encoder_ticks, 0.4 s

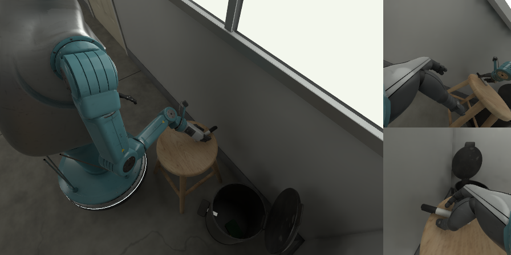R joints 7 11 -22 96 -50 -69 144, 484 -288 462, 65 0 -76, 0 -100 0, 24, tips 16 20 124, 16 74 125, 6 44 74. L joints -18 23 -33 85 7 36 73, 247 67 479, 26 -94 -25, -96 -28 6, 96, tips 15 12 123, 21 -106 124, 4 -106 125. Torso joints 87. Camera 122 -638 1292, 33 42 -84, 80 -60 1
2126,2174,1794,3139,1482,1259,3686,24,16,20,124,16,74,125,6,44,74,1839,2309,1667,3020,2128,2462,2881,96,15,12,123,21,-106,124,4,-106,125,87

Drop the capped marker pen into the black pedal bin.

2127,2173,1794,3134,1484,1260,3686,6,15,32,124,16,62,125,6,44,75,1838,2310,1667,3022,2128,2461,2881,96,15,12,123,21,-106,124,4,-106,125,86
